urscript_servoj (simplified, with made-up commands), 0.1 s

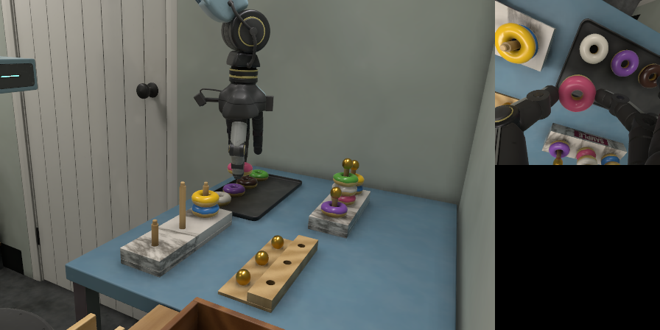R joints 6 50 28 94 -29 42 -65, 755 180 119, 0 4 -100, -18 98 4, 47, tips 0 -37 176, 30 109 169, 0 34 178, -30 110 168. Torso joints 595. Camera 1001 -639 367, -26 92 -28, 96 28 5
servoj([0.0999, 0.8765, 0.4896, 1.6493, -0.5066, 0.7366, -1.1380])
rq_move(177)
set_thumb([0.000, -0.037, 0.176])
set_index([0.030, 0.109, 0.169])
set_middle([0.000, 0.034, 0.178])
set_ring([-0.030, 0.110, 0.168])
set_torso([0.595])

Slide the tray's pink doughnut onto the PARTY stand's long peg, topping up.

servoj([0.2063, 0.8354, 0.5336, 1.7163, -0.5234, 0.7451, -1.2926])
rq_move(202)
set_thumb([0.000, -0.034, 0.175])
set_middle([0.000, 0.030, 0.177])
set_ring([-0.030, 0.110, 0.169])
